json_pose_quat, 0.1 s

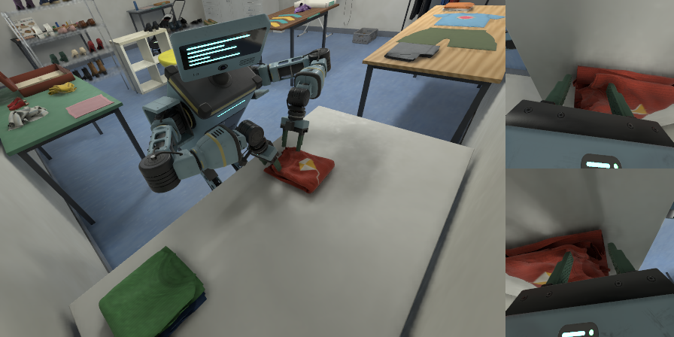R 463 -70 37, 8 36 -93, -100 0 -8, 65. L 457 70 38, 8 -38 -92, 100 0 9, 65. Base. Camera 934 -587 669, -55 49 -67, 73 67 -12
{"right": {"position": [0.463, -0.070, 0.037], "rotation": [0.158, -0.699, 0.690, 0.100], "gripper": 0.065}, "left": {"position": [0.457, 0.070, 0.038], "rotation": [0.167, 0.699, 0.687, -0.104], "gripper": 0.065}, "base": [0.000, 0.000, 0.000]}

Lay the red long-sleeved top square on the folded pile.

{"right": {"position": [0.463, -0.070, 0.023]}, "left": {"position": [0.457, 0.070, 0.024], "rotation": [0.166, 0.699, 0.687, -0.104]}}
